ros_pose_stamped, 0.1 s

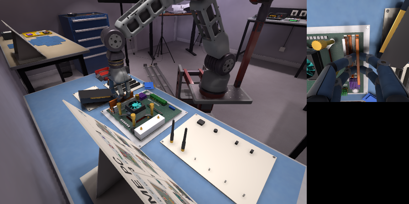R 586 -523 52, 1 -1 -100, -72 -69 0, 0, tips 18 -8 145, 18 8 146, -18 9 146, -18 -7 146. Base. Camera 1159 -365 439, -81 -1 -59, -1 100 -1
pose: {position: {x: 0.5856, y: -0.5226, z: 0.0524}, orientation: {x: 0.920, y: -0.393, z: 0.006, w: 0.002}}
gripper: {position: 0.0002}
thumb: {thumb_x: 0.0183, thumb_y: -0.0077, thumb_z: 0.1454}
index: {index_x: 0.0184, index_y: 0.0085, index_z: 0.1456}
middle: {middle_x: -0.0184, middle_y: 0.0089, middle_z: 0.1455}
ring: {ring_x: -0.0184, ring_y: -0.0073, ring_z: 0.1458}
base: {forward: 0.0000, left: 0.0000, turn_left: 0.000}

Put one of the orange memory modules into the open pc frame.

pose: {position: {x: 0.5856, y: -0.5227, z: 0.0465}, orientation: {x: 0.920, y: -0.393, z: 0.006, w: 0.002}}
gripper: {position: 0.0000}
thumb: {thumb_x: 0.0184, thumb_y: 0.0158, thumb_z: 0.1314}
index: {index_x: 0.0184, index_y: -0.0260, index_z: 0.1228}
middle: {middle_x: -0.0184, middle_y: -0.0258, middle_z: 0.1224}
ring: {ring_x: -0.0184, ring_y: 0.0276, ring_z: 0.1219}
